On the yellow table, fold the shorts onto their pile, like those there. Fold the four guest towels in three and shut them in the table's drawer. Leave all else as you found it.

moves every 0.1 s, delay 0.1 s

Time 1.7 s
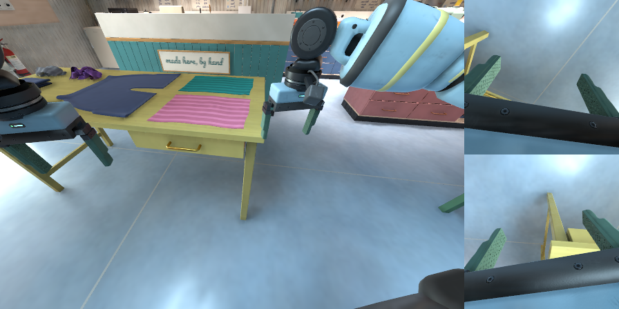C543 R537561337500600500402500482110e601520297 L418560306501600500401501483110e375518244 E490543

hold
E510497
E535489
E568479
E597470
E612466
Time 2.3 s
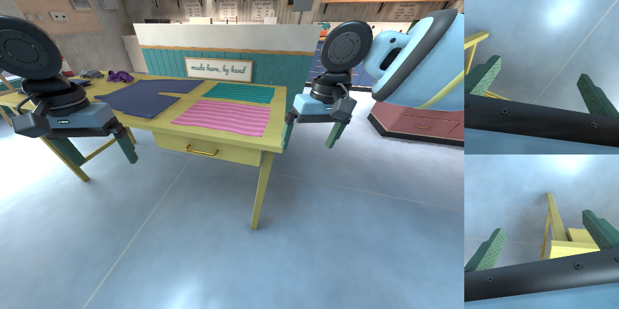C539 R561563325500600500400500506110e614521271 L438561322501600500400501506110e381520272 E504539

E609467
E586473
E552484
hold
hold
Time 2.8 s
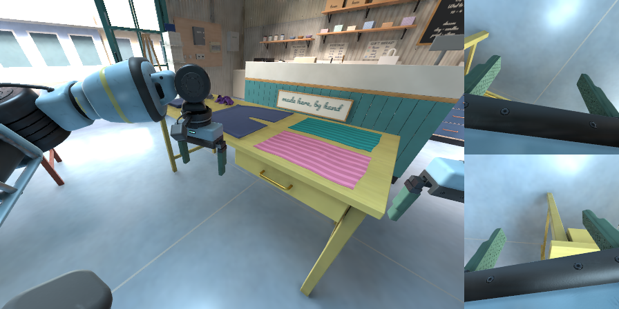C531 R596566291500600500411500546110e622524220 L482564339501600500412501547110e410523317 E528532

hold
hold
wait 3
R500496500e501503501 L500496500e500503501
R500490500e501505503 L500490500e501504502
R500485500e500501503 L500485500e502501503
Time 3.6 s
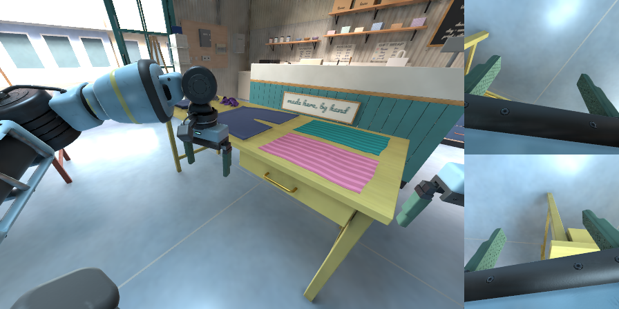C531 R596565290500600500412500547110e622526219 L483564339501600500412501548110e411524318 E529532

R500481500e499495502 L500481500e503497502
R500477500e498491502 L500477500501500500500e503492501
R500474500e497489503 L500474500e503489500
R500473500501500500500e496488503 L500473500e504487501
R500475500e497487502 L500475500e504487500
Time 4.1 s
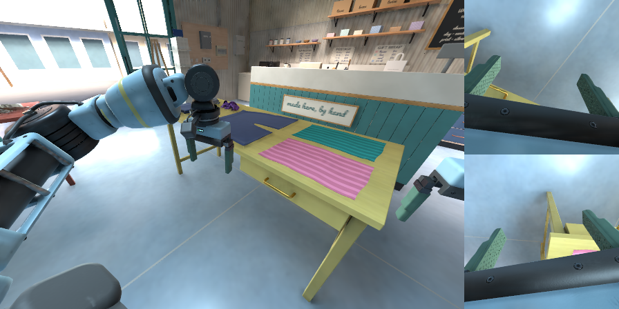C531 R598564293500600500412499547110e622532224 L485563342501600501412500548110e415531322 E529532

R500477500e496485502 L500477500e503485500
R500479501e496484502 L500479500e502485499
R500479500e496485502 L500479500e502486499
R500480500e497485502 L501480500e503486500
R499480500e496485501 L501480500500500499500e502486499
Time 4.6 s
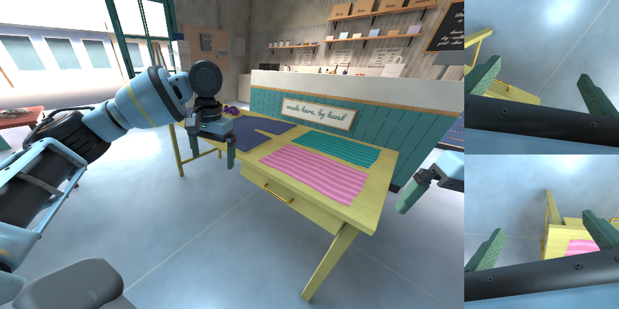C531 R600563296500600501412499547110e621536227 L486562345501600501412500548110e418535324 E529532

R499479500e496484501 L500479500e502485498
R500477500500500499500e496483501 L500477500e503483498
R501477500e496482501 L500477500e503483498
R500480500e496485501 L500481500e503485498
R500482500e496486500 L500482500e502485498
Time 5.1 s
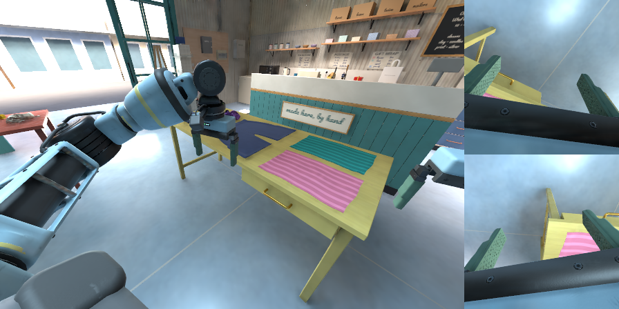C531 R601563299500600501412500547110e621539231 L488562348501600501412501548110e421538327 E529532

R500481501e496485500 L500480500e503485497
R500482500e495486500 L500482500e503487497
R500482500e494486500 L500482500e503486496
R500485500e494485498 L500485500e502485495
R500492500e495488498 L500491501e501488496
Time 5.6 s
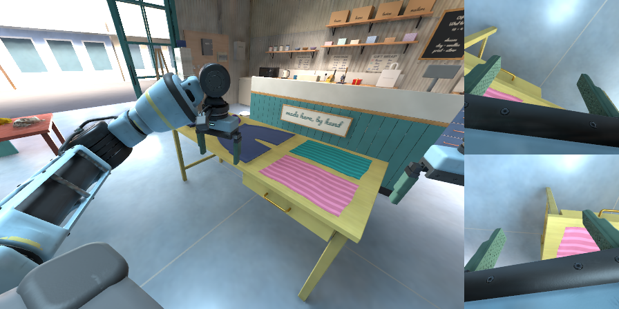C531 R604566304500600501412500547110e620543236 L491564353501600501412501548110e425543329 E529532

R500498501499500501500e497494499 L501498501499500501500
R500503501 L500503500
L500500500
hold
hold
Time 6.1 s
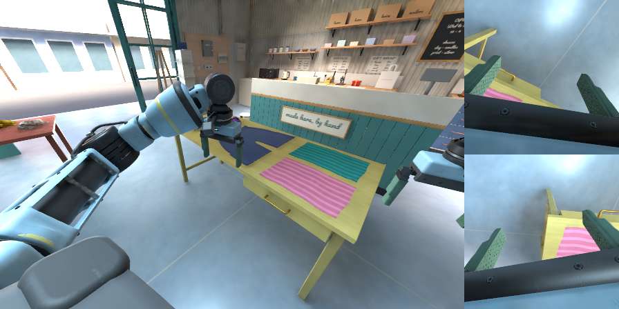C531 R605570306499600500412500547110e621546238 L492568355500600499412500548110e427546331 E529532

hold
hold
B501501500
B502503499
B503505499
B504507499
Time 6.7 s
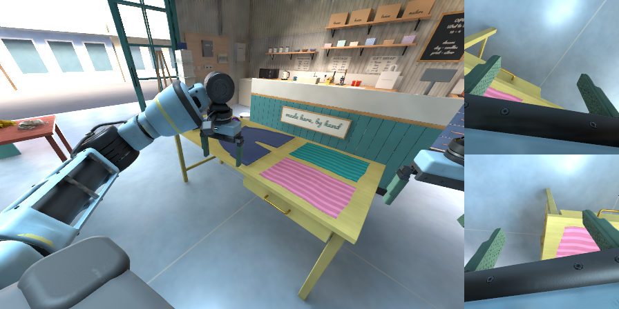C531 R605570306499600500412500547110e620546239 L492568355500600500412500548110e426546331 E529532

B505508499
B505509498
B506511498
B507513497
B508514497
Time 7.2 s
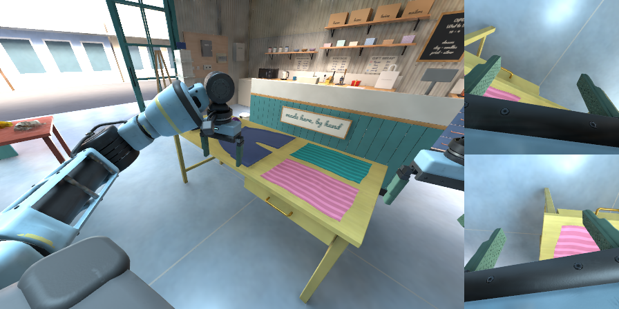C531 R605569306499600500412499547110e620546239 L492568355500600500412500548110e426546332 E529532

B509515497
B510516497
B511518496
B512520496
B513521496
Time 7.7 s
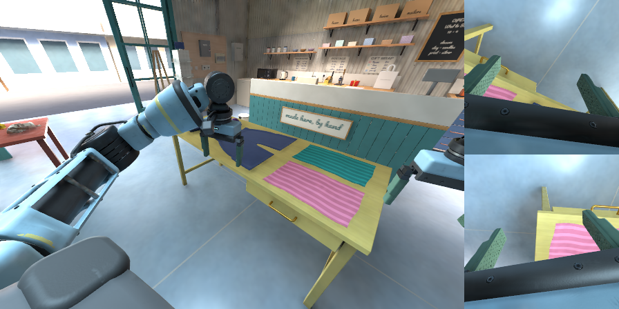C531 R605569306500600500412500547110e620546239 L492568355500600500412500548110e426546332 E529532

B514522496
R500500500 B514524495
B514525495
B516526495
B517527495
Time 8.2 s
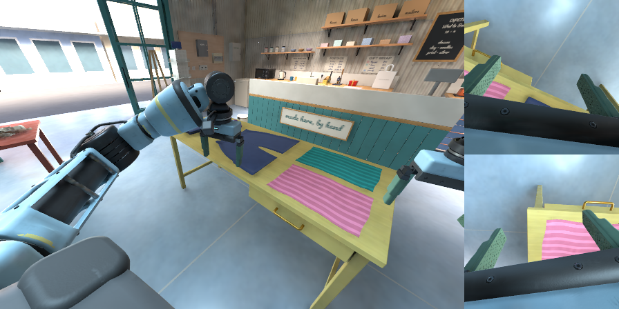C531 R605569306500600500412500547110e620546239 L492568355500600500412500548110e426546333 E529532

B517529494
B518530494
B518531494
B519532494
B520532493
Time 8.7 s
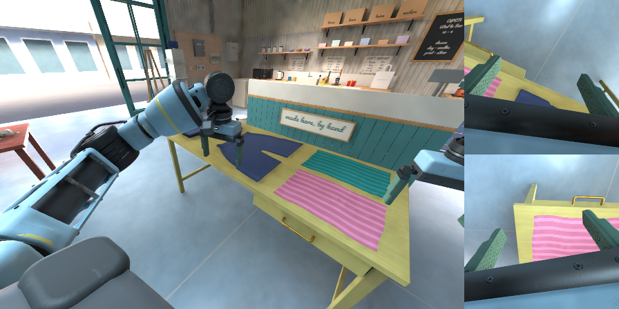C531 R605569306500600500412500547110e620546239 L492568355500600500412500548110e426546333 E529532

B520533493
B520534493
B521536493
B522536493
B522537493
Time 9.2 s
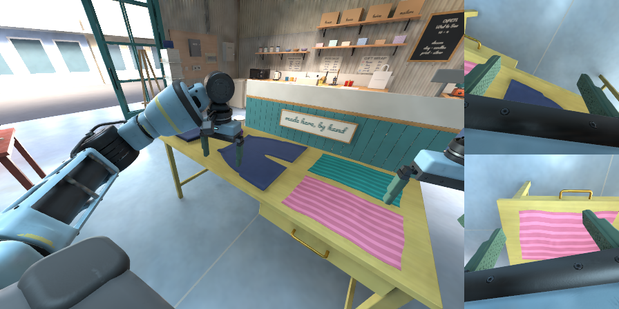C531 R605569306500600500412500547110e620546240 L492568355500600500412500548110e426546333 E529532

B523537492
B523537492
B523538492
B523539493
B524540492
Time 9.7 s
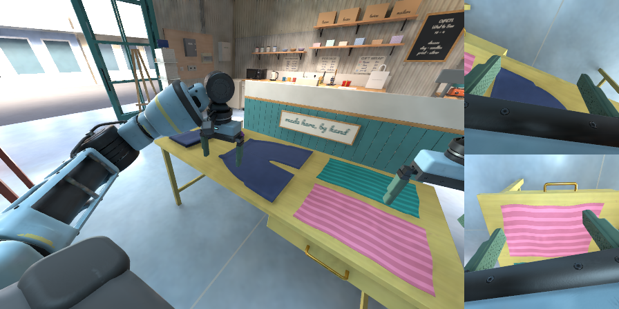C531 R605569306500600500412500547110e619546240 L492568355500600500412500548110e425546333 E529532

B524540492
B524540492
B524540492
B524540492
B524540492
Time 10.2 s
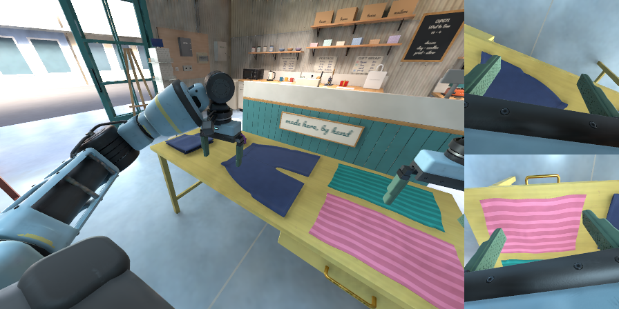C531 R605569306500600500412500547110e620546240 L492568355500600500412500548110e426546333 E529532

B525540492
B524540492
B524541492
B524540492
B524540492
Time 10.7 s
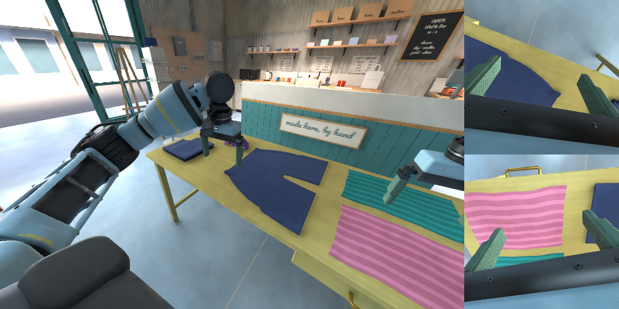C531 R605569306500600500412500547110e620546240 L492568355500600500412500548110e426546333 E529532

B524540492
B524540492
B524538492
B523538492
B523538493
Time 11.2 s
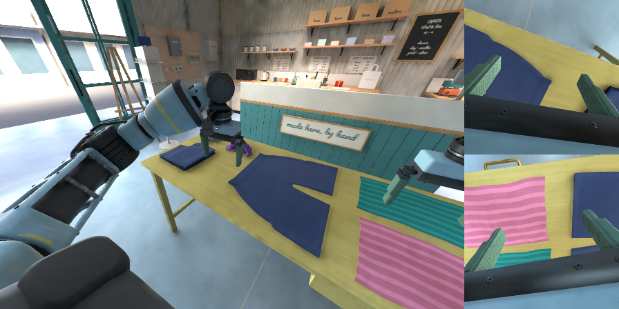C531 R605569306500600500412500547110e620546239 L492568355500600500412501548110e426546333 E529532

B523538493
B522536493
B521536493
B521536493
B521534493
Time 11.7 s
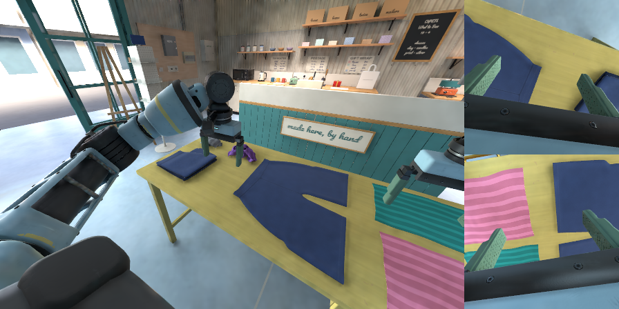C531 R605569306500600500412500547110e620546239 L492568355500600500412500548110e426546333 E529532

B521534493
B520533493
B519532493
B518531494
B518530494
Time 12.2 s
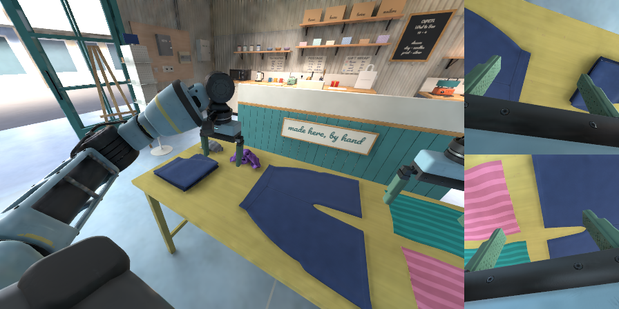C531 R605569306500600500412500547110e620546239 L492568355500600500412501548110e426546333 E529532

B517528494
B516527495
B516526495
B515525495
B514524495
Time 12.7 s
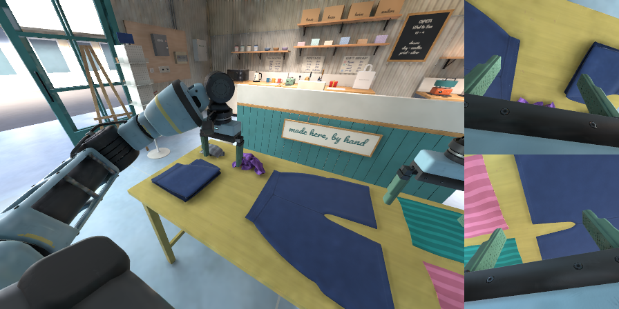C531 R605569306500600500412500547110e620546239 L492568355500600500412501548110e426546332 E529532

B514523496
B513522496
B512520496
B511518496
B510517496
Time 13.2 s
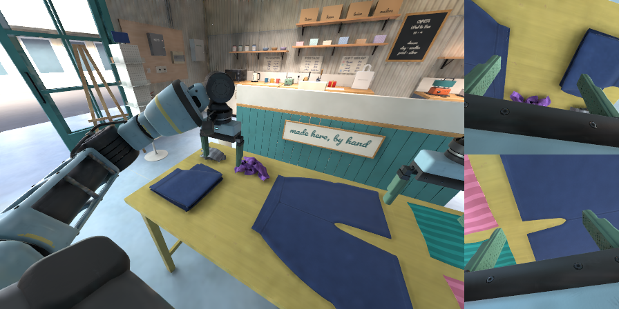C531 R605569306500600500412500547110e620546238 L492568355500600500412501548110e426546332 E529532

B509516497
B508514497
B508512498
B507511498
B506510498
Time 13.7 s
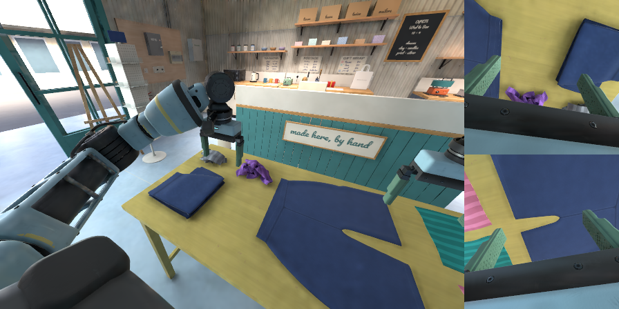C531 R605569306500600500412500547110e621546238 L492568355500600500412501548110e426546332 E529532

B505509498
B504507499
B503505499
B502503499
hold
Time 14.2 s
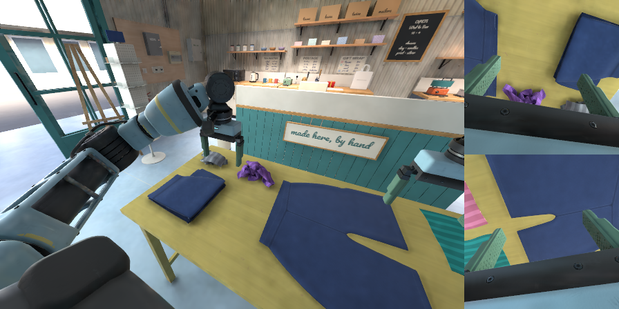C531 R605569306500600500412500547110e621546238 L492568355500600500412501548110e427546331 E529532

hold
hold
E493504
E472516
E445532
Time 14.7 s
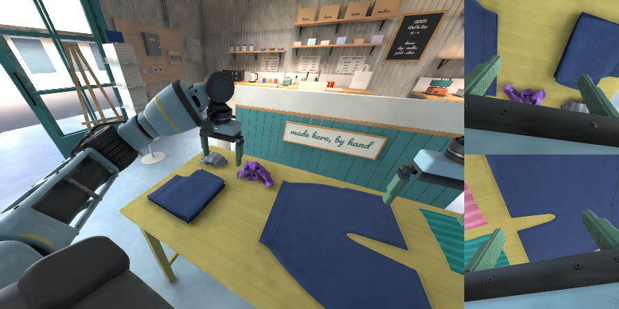C532 R604569308500600500411500546110e621546240 L490568355500600500411501546110e425546330 E528532

E427542
E430540
E453526
hold
hold
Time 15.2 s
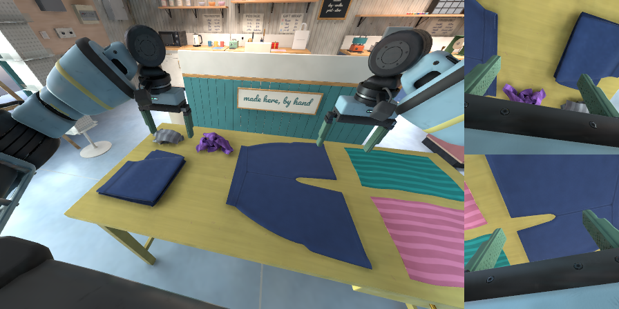C542 R574565337500600500401500516110e611542278 L451564347500600500401501516110e397542303 E509542

hold
hold
hold
hold
R502505497500497500460e506499496 L504505500500503500460e499498499
R504511493500493500460e512497491 L508511499500507500460e499495499
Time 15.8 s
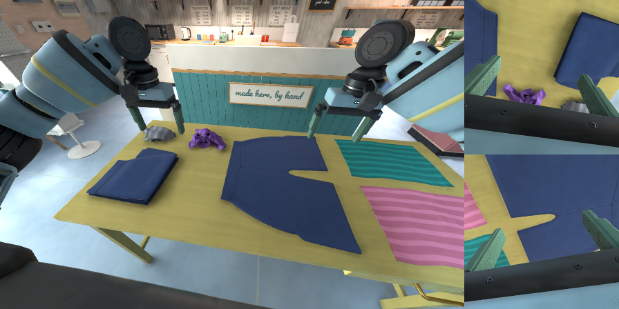C543 R572566338500600500401500513106e611542279 L450564346501600500401501516103e396541301 E509543

R508517489500488500460e517496487 L512517498500511500460e499494499
R509521487500485500460e520496484 L515521498500515500460e502493500
R510524485500485500463e519499483 L516524498500516500466e503496502
R510522485500485500500e517504484 L517524499500516500500e506502504
R509523485500484500500 L517524498500515500500
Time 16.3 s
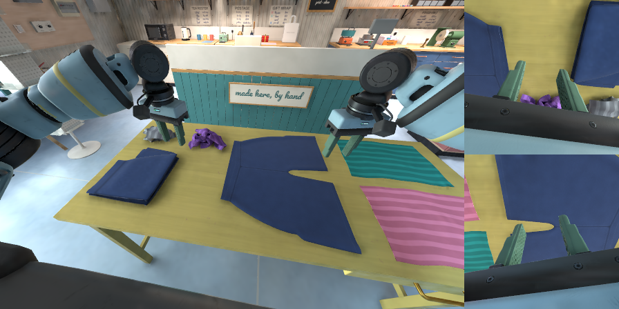C542 R577577331500600500401500486040e621541271 L457576345500600500409500542040e397539302 E509543

R509524486500484500500 L517524498500515500500
R510523486500484500500 L516523499500516500500
R510523485499484500500 L516523498500516500500
R509523485499485500500 L516524498500515499500
R509523486500485501500 L517523498500515499500
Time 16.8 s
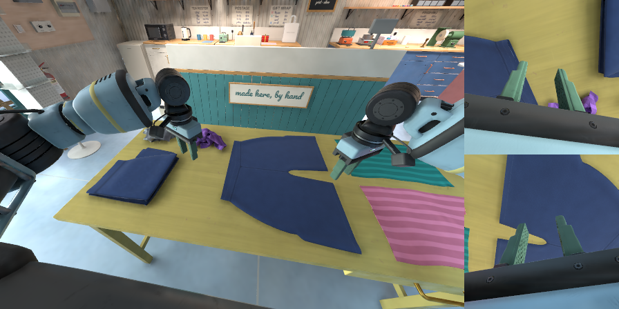C543 R582590323500600500410500457040e628548263 L467589344500600500425500567040e402546304 E509543

R510523486500484500500 L517524499500516500500
R510523485500484500500 L517523499500516500500
R509523485500485500500 L516524499500515500500
R509523485500485500500 L516524498500515500500
R509523486500484500500 L516523498501515500500e512507504
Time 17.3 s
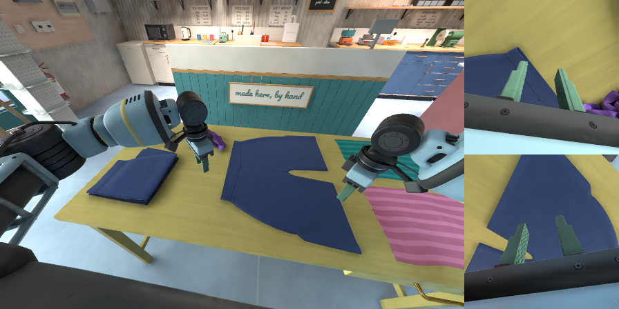C543 R587603315500600500427500432040e634553254 L476602344500600499448501586040e409552307 E509543

R510523486500484500500 L517523498500515500500
R510523485500484500500 L517523498500516500500
R509523485500485500500 L516524498500516499500e513516501
R509523485500485500500 L516524498500515499500e514516501
R509523486500485500500 L516523499501515500500
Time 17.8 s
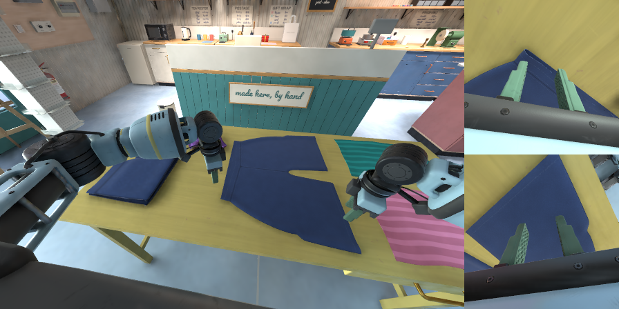C543 R593616307500600500450500413040e638557245 L485616343500600499476501597040e416559308 E509543

R509524486500484500500 L517524499501516500500
R510523486500484500500 L517523498500516500500
R510523486500485500500 L516523498500515500500
R509522486500485500500 L516522499500514500500
R507518488500488500500 L514519498500512500500
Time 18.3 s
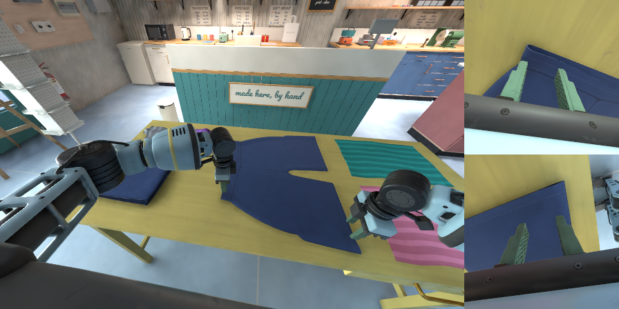C543 R598629299500600500478500402040e641559237 L494629342500600499505501600040e426565309 E509543

R505512492500492500500 L509513499501509500500
R503507496500495500500 L504507500
hold
hold
hold
R499507499 L500507499499500499500
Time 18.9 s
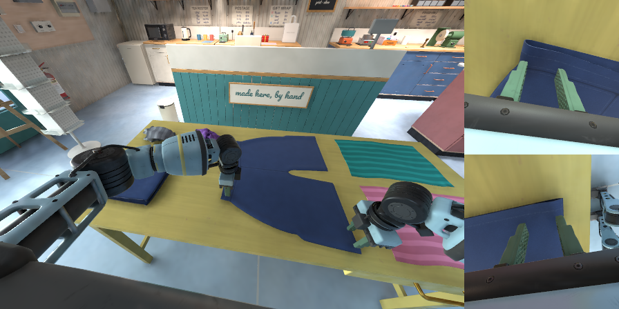C543 R599632297500600500487500401040e641559235 L496632342500600500513500599040e428567309 E509543

R499513498 L501514499
R499516498 L501517500
R500515499 L500514500
R500510499 L500509499
L500503500
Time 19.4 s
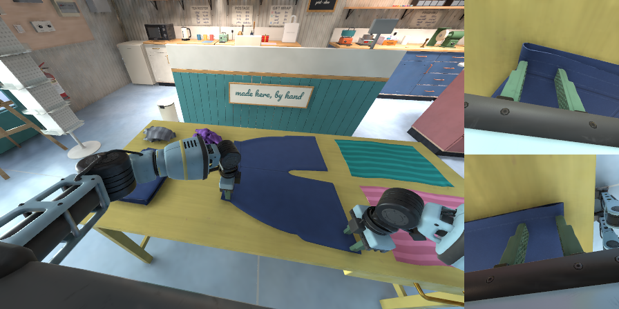C543 R599639296500600500486500401040e641562235 L496639342500600499513501599040e429570308 E509543

hold
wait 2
R500501500 L500501500
R500502500 L500503500
R500503500 L500504500
R500503500 L500503500
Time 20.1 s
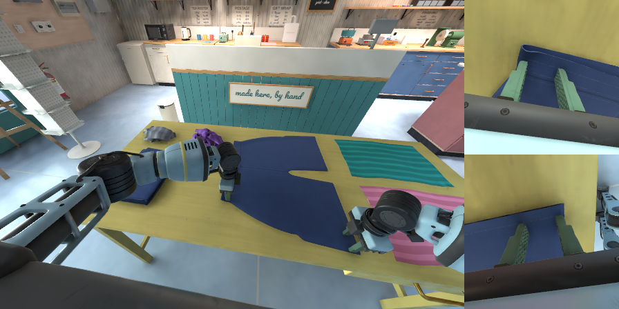C543 R599640296500600500486500401040e641562236 L497640342500600500513500599040e429571308 E509543

R500504500 L500504500
R500504500500501501490 L500504500500501500490
R500504500500501501490 L500503500500501500490
R500503500499500500494 L500503500500500500494
R500503500499500500503 L500504500500499500503
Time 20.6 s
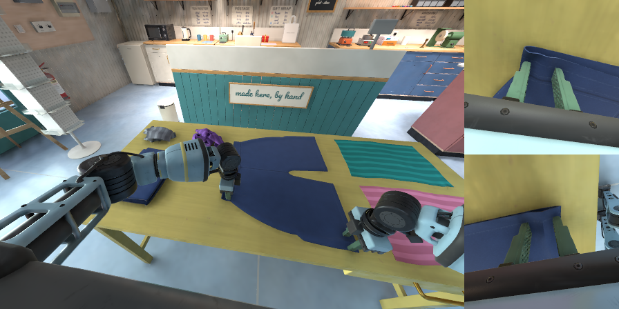C542 R599640296500600501486501401031e641563236 L497640342501600500514500599031e429571308 E509543

R501503500500500500496 L500503500499500500496
hold
hold
R500503499499500500500
R500503499499500500492 L499503499500500501492
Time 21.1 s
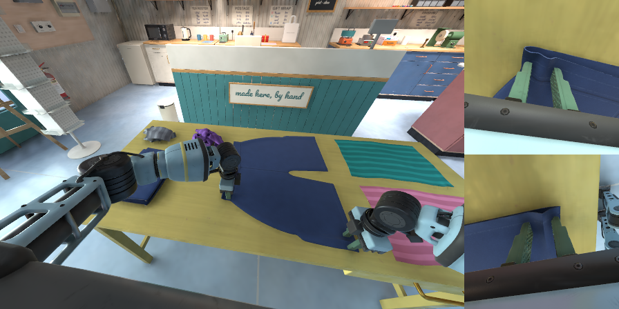C542 R599640296500600501486501401028e641563236 L497640342501600500514500599028e429571308 E509543

hold
R501503500500500500494 L499504500500500500494
hold
R501503500499500500493 L499503500500500500494
hold
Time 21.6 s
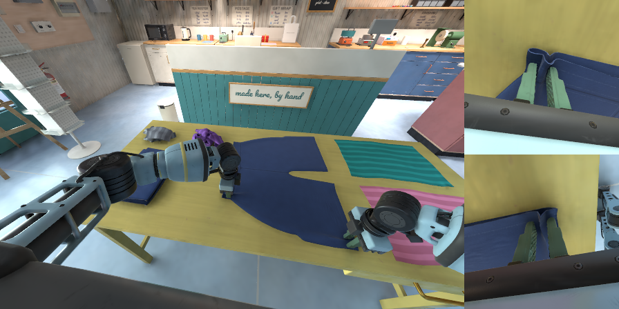C542 R599640296500600500486500401011e641563236 L497640342501600500514500599011e429571308 E509543

R501503500500500500496 L499504500499499501495
hold
L499503499500500501495
L499503499500500500495
L499504500
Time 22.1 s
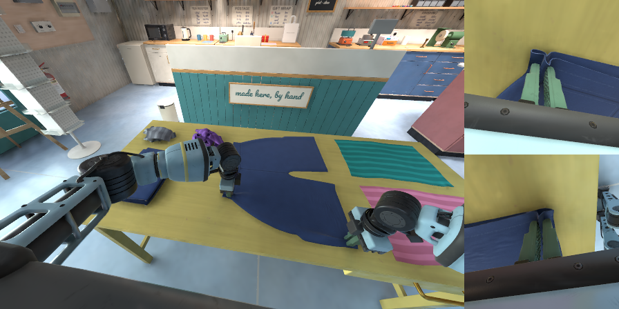C542 R599640296500600500486500401006e641563236 L497640342501600500514500599008e429571308 E509543

hold
hold
hold
R500504500
hold
R501503500
hold
hold
hold
L499503500
hold
L499504500
hold
hold
hold
hold
R500504500
hold
hold
R501503500
hold
hold
hold
hold
hold
hold
R500504500
hold
hold
R501503500
hold
hold
hold
hold
hold
hold
R500504500
hold
hold
R501503500
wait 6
R500504500
hold
hold
R501503500
hold
hold
R500498500 L499500500
R500492500 L499496499500500501500
R500485500500500500495 L499490499
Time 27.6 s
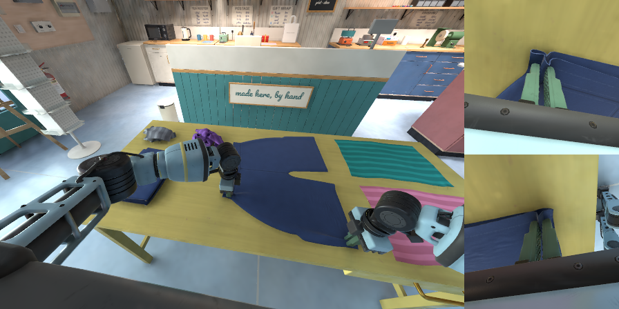C543 R599639296500600500486500401004e641562235 L497639342501600500514500599008e429571308 E509543

R500480498 L499486498500500501500
R500481497 L498487497
R500486497499500499500 L498491496
R500488496 L499493494
R499489493 L499494492
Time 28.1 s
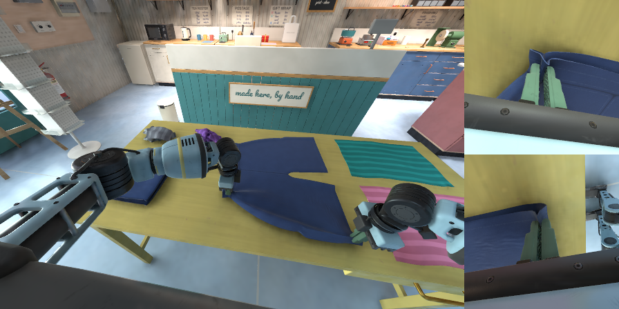C543 R599630295500600500486500401002e642559233 L496633340500600500514500599008e427568308 E509543

R499490490 L498495490
R498490489 L497495488
R498490487 L497495486
R498491485 L498495483
R497492482 L497496481
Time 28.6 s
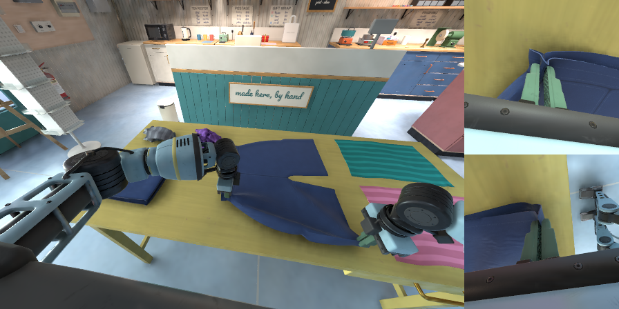C543 R598624289500600500486500401002e644556228 L495630334500600500514500599008e423568308 E509543

R497493480 L497497479
R497494478 L497497477
R497494477 L496497476e492498499
R497494475 L495497474
R496495473 L495498472
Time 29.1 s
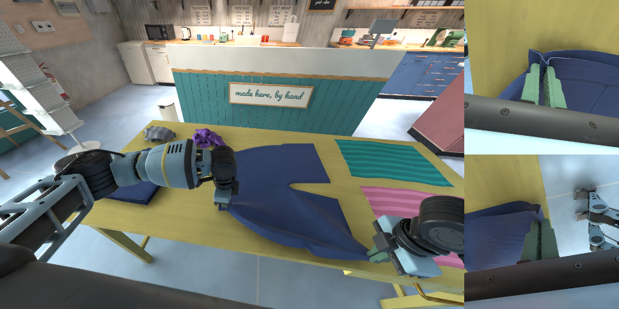C543 R596620278501600500486500401002e646552219 L494628322500600500514500599008e418567307 E509543

R496497472 L495499470
R496498472 L495499470
R497499476 L496499475
R499500486 L497499482
R500500495 L499500490
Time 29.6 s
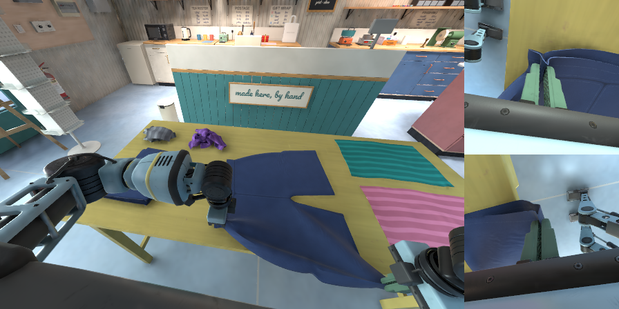C542 R594619264501600500486500401002e646548209 L492628307500600500514500599008e415569305 E509543

hold
hold
hold
hold
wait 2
R500496504 L500498501
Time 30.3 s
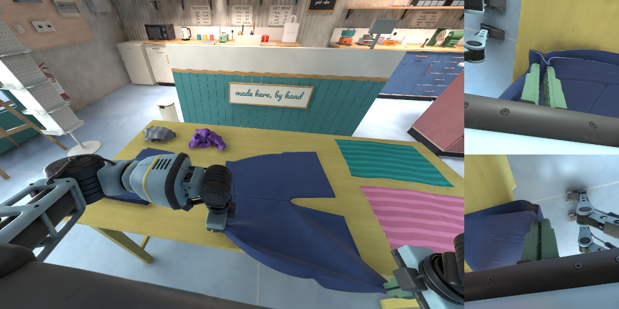C543 R594619263500600500486500401002e646548209 L492628305500600500514500599008e415570305 E509543

R501491508 L500497503
R502485513 L500495505
R502482516 L500494506
R501481517 L500493507
R501481517 L500493507
